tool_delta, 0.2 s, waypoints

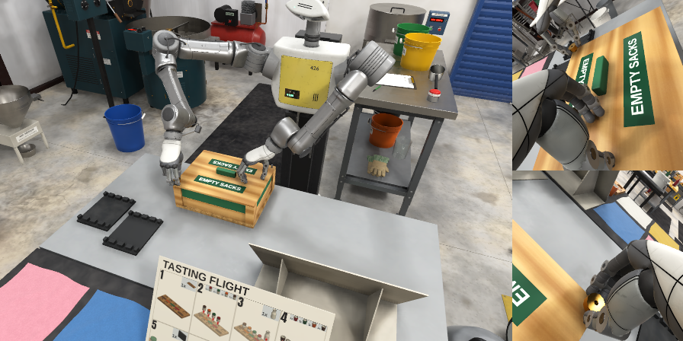R -275 787 988, 0 100 0, -11 0 -99, 18, tips 16 32 134, 26 67 136, 6 67 135, -11 46 60. L 10 789 1017, -1 100 0, 99 1 12, 50, tips 13 -18 134, 25 -84 135, 7 -84 135, -11 -84 131. Base. Camera 918, 1 60 80, 100 -2 0

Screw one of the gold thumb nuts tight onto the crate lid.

R500501499499499529485t499519494i498488496m500491496r500500500 L499501503501500500499t500499500i500500500m500501500r500501500 B500500500
